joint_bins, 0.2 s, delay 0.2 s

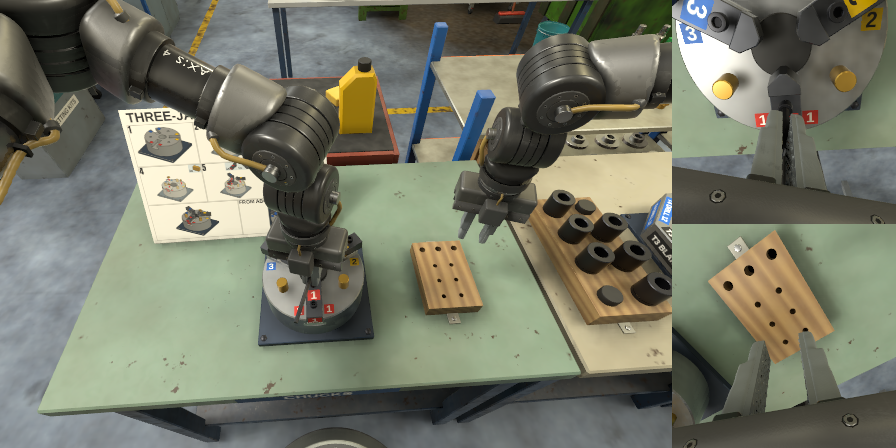R joints 107 35 -114 115 -72 7 4, 479 -250 172, 0 0 -100, -29 -96 0, 26. L joints 107 2 -114 116 -62 7 8, 402 40 154, -2 1 -100, -24 -97 0, 5. Torso joints 838. Base. Camera 125 0 648, 62 0 -78, -1 -100 0

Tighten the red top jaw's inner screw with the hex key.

128 128 128 128 128 128 128 60 128 128 128 128 128 128 128 0 128 128 128 128
